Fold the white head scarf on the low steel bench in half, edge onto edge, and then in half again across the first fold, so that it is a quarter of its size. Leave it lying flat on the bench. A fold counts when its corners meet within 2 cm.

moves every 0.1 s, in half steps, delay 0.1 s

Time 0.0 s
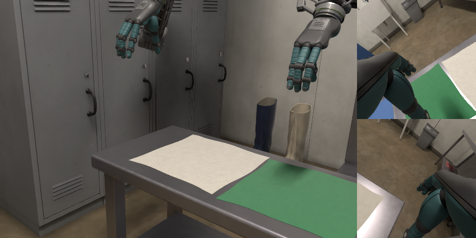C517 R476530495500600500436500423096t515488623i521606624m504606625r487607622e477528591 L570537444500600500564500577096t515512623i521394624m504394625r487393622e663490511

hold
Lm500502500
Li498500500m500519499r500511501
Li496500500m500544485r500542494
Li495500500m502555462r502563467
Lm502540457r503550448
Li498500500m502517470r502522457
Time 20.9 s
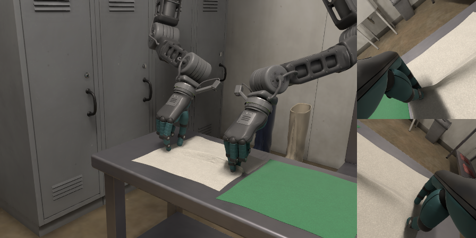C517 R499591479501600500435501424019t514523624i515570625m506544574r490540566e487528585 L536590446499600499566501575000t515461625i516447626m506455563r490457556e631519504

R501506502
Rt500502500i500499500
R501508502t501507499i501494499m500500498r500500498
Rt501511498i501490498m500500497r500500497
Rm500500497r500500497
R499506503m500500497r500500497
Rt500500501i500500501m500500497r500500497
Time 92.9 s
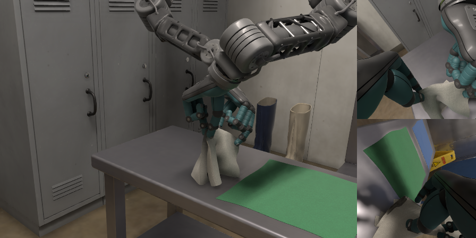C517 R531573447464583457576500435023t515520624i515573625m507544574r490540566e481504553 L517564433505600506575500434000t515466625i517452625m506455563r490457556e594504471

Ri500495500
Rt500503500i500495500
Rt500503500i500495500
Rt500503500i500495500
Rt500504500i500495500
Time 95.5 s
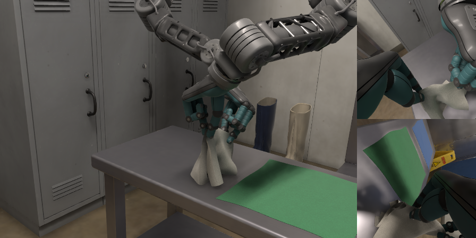C517 R531573447464583457576500435000t514538625i516553626m507544568r490540561e481504553 L517564433505600506575500434000t515466625i517452625m506455563r490457556e594504471

Rm500500497
Rm500500497r500501497
R499492498505500497500m500500497 L500496500
R499482498511500491500r500501498 L500492500
R498472497517502486500m500501498r500501498 L499488498
R497466495522502481500 L501484497
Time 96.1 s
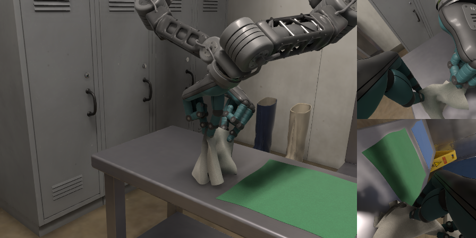C517 R531570447468588464576500435000t514538625i516553626m507544564r490542557e479502551 L517563433505600506575500434000t515466625i517452625m506455563r490457556e594503470

R499460494525502479500r500501499 L501482497
R499458494525502479500 L499482498502498499500
R500464496523500480500 L499484498
R501470497518500483500 L499486498
R499480498514502488500 L500492500
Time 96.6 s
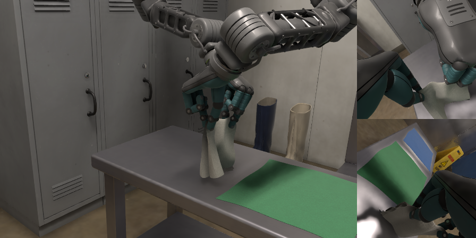C517 R531561446484597483575500434000t514538625i516553626m507545563r490543556e478495547 L517558433506600506575500434000t515466625i517452625m506455563r490457556e595502470

R500488500510502492500 L500494500
hold
hold
R500500500
hold
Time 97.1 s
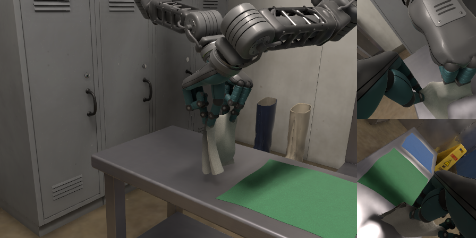C517 R531559446488598487575500433000t514538625i516553626m507545563r490543556e479494546 L517558433506600506575500434000t515466625i517452625m506455563r490457556e595502469

hold
hold
hold
hold
hold
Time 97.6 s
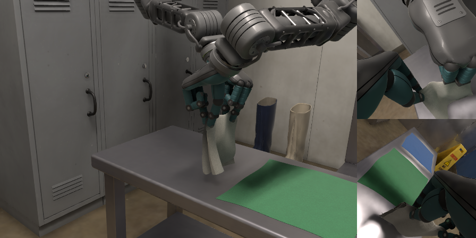C517 R531559446488598487575500433000t514538625i516553626m507545563r490543556e479494546 L517558433506600506575500434000t515466625i517452625m506455563r490457556e595502469

hold
hold
hold
hold
hold
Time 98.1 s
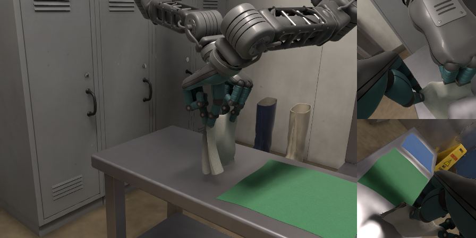C517 R531559446488598487575500433000t514538625i516553626m507545563r490543556e479494546 L517558433506600506575500434000t515466625i517452625m506455563r490457556e595502469

hold
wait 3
R494508506498500497500 L492508507496500497500
R485516515494500494500 L484518516495500496500
R473528529493500492500 L470528528493500492500
R461532537492500490500e445528542 L459536537492500490500
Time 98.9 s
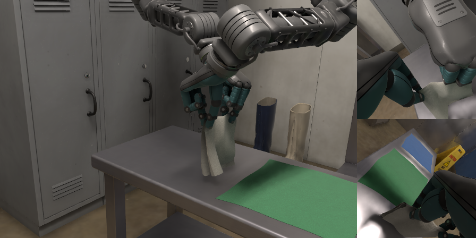C517 R530561448490598484575497434000t514538625i516553626m507545563r490543556e474498550 L515560434508600504575497434000t515466625i517452625m506455563r490457556e593503470

R452540545489500488500e434526550 L449544544489500488500
R447546548488500486500 L444548547486500487500
R445552549487500484500 L443552550485500485500
R448554550485498481500 L444558552486500483500
R448554547485498481500 L448558550483500482500
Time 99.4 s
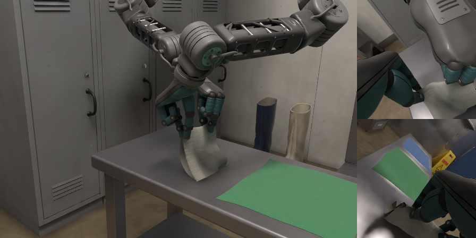C517 R517573459502597474573481435000t514538625i516553626m507545563r490543556e459506566 L502572446520598493574481436000t515466625i517451625m506455563r490457556e581507475

R451552543486500483500 L450556546484500484500
R457546538487500484500 L457548538488500486500
R465538531489500488500 L465538531489500488500
R471526525491500491500 L472528524491502491500
R477518520494500494500 L477518520494500494500
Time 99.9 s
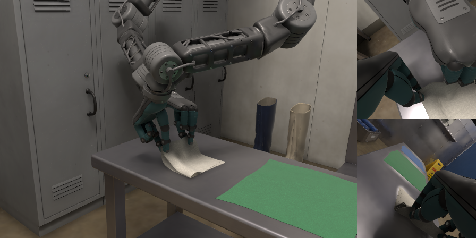C517 R506584469515592463570464438000t514538625i516553626m507545563r490543556e458516581 L490585456533593482570463439000t515466625i517451625m506455563r490457556e567508481

R483510514 L483510514
R489504509 L489504509
L497502502
L499500503
R502500499 L501500502
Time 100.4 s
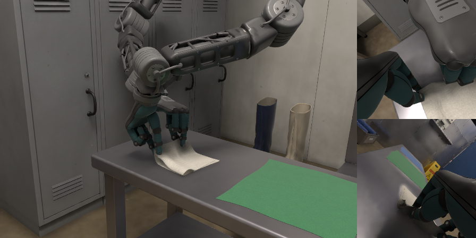C517 R503586472517591461569461439000t514538625i516553626m507545563r490543556e458517584 L487587458535592481569461439000t515466625i517451625m506455563r490457556e564508482

hold
hold
Rt502511496i502492497m500500502r500500502 Lt501485495i502511495m500501503r500501502
Rt501501498i500502499m500499507r500498506 Lt501495498i500497499m500501506r500501505
Rt501494499i499510500m500499507r500499507 L500500500t500503500i498487501m500502508r500502509
Rt500493499i498510499m500500506r500499506 Lt500505500i498487500m500501508r500502508
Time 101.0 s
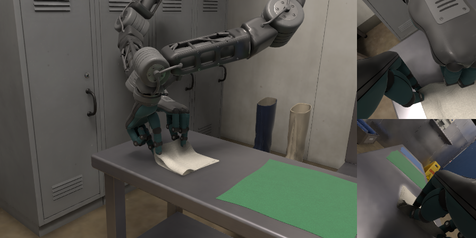C517 R503586472517591461569461439000t515538624i517554626m507544567r490541560e459517584 L487587459535592481569461439000t515464624i517448625m506456567r490458559e564508482

Rt500493500m500500506r500499505 Li499489500m500500505r500501505
Rt500497500i499503500m500499503 Li499496500
Rm499500502 Lm500499501
R498500501501500502500i500499500 L498500501m500500501
R494506506506500506500i500499500 L494504506506500506500i500501500
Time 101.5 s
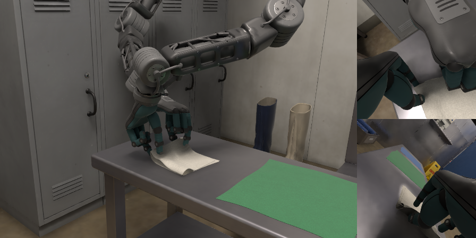C517 R503586472516591461569462439008t515531624i515563625m506544574r490540566e458517584 L487587459535592481569461439008t515469624i515437625m506456574r490460566e564508482

R486510512512500514500e468470483 L490506510512500514500
R482508517518500520500e456456474 L484506513518500520500
R478506519520500523500e457450471 L480504513520500523500
R477504520521500525500e467456473 L481502515521500525500
R480500518522500522500t500494500i500506500e477464476 L484500516521500525500t500506500i500494500
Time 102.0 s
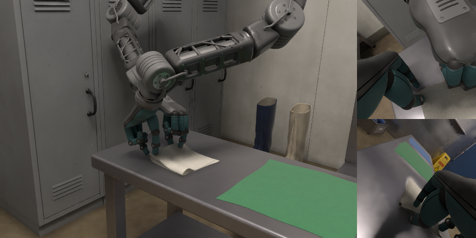C517 R498588476502596473574481435007t515531624i515563625m506544574r490540566e449507578 L483588462520598493574480435007t515470624i515437625m506457574r490460566e565510484

R486486512521500521500 L491488512519500522500
R494472506516500516500 L496472505516500516500i500494500
R500452500509500511500t500492500i499508500 L506452494509498511500t500508500i499492500
R503438498t500495500i499506500 L516436487t500505500i499495500e546500477
R507428496t500488500i500512500 L540430473500492500500t500511500i500489500
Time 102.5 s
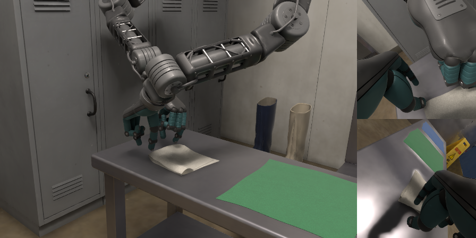C517 R495581479488598486575500434021t515522624i515571626m506544574r490540566e445500575 L481581464505600506576500435021t515478624i515428625m506457574r490460566e572511482

R511430496t500496500i500504500 L560432460502486499500t500505500i500496500
R517436493t500487500i500512500 L577440448502484499500t500513500i500488500
R519446494t500496500i500504500 L582446445502484499500t500504500i500496500
R518458495t500489500i500511500 L581456444500484500500t500511500i500489500
R515466494 L577468446500484500500
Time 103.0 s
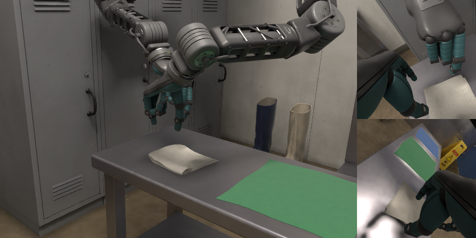C517 R499564477488598486575500434040t515509624i515585626m506544574r490540566e442496574 L501564451504600507584500446040t515491625i515415626m506457574r490460566e593510476

R513476495 L568478453500484500500
R513484495 L558484461502488499500
R510492497 L540490473502492499500
R505496497 L524496482500494500500
L510498492
